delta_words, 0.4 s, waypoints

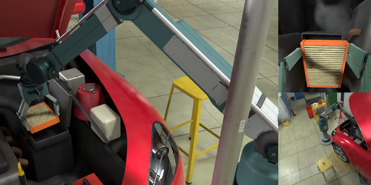R -437 902 1272, 8 99 7, -82 10 -57, 139. Camera 1679, 1 51 86, 100 -2 0

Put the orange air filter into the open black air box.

R right 6 down 23 away 6 tipaway 0 close 39
